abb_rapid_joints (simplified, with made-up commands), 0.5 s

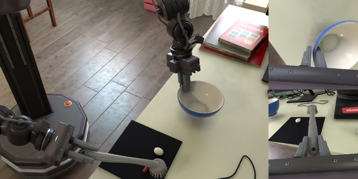R joints 70 9 -119 53 19 2 -85, 693 109 819, 60 74 -31, 76 -64 -7, 24. L joints 100 56 -123 65 -53 9 21, 613 486 845, 29 4 -96, 95 11 29, 10. Torso joints 689. Camera 1112 22 1474, -63 34 -70, 47 88 0
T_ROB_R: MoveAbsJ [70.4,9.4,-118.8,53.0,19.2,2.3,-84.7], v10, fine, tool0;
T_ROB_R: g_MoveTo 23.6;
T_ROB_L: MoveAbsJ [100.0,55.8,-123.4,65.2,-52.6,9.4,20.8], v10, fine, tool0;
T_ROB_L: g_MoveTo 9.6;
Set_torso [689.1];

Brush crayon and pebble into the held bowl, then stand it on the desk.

T_ROB_R: MoveAbsJ [70.4,9.2,-119.3,52.7,19.6,2.2,-84.2], v10, fine, tool0;
T_ROB_R: g_MoveTo 0.0;
T_ROB_L: MoveAbsJ [104.4,60.2,-124.2,87.6,-51.7,4.2,12.2], v300, fine, tool0;
T_ROB_L: g_MoveTo 0.2;
Set_torso [689.9];
